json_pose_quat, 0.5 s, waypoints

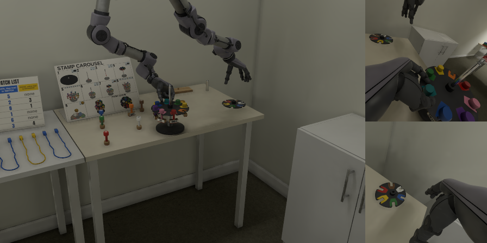R 604 17 991, 0 0 -100, 100 0 0, 96, tips 15 -12 123, 26 105 124, 5 106 125, -16 106 122, -40 102 103. L 229 85 927, -32 -75 -58, -94 29 16, 19, tips 15 -23 125, 23 -70 126, 5 -44 73, -11 -40 64, -27 -37 58. Base. Camera -595 -1518 1608, 45 79 -41, 87 -49 1
{"right": {"position": [0.604, 0.017, 0.991], "rotation": [0.000, -0.707, -0.707, 0.000], "gripper": 0.096, "thumb": [0.015, -0.012, 0.123], "index": [0.026, 0.105, 0.124], "middle": [0.005, 0.106, 0.125], "ring": [-0.016, 0.106, 0.122], "little": [-0.040, 0.102, 0.103]}, "left": {"position": [0.229, 0.085, 0.927], "rotation": [0.406, 0.558, -0.692, 0.212], "gripper": 0.019, "thumb": [0.015, -0.023, 0.125], "index": [0.023, -0.070, 0.126], "middle": [0.005, -0.044, 0.073], "ring": [-0.011, -0.040, 0.064], "little": [-0.027, -0.037, 0.058]}, "base": [0.000, 0.000, 0.000]}

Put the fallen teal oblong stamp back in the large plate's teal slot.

{"left": {"position": [0.238, 0.107, 0.944], "thumb": [0.015, -0.022, 0.125], "index": [0.022, -0.071, 0.126], "middle": [0.005, -0.044, 0.074], "ring": [-0.011, -0.040, 0.066], "little": [-0.027, -0.037, 0.059]}, "base": [-0.001, 0.000, 0.000]}
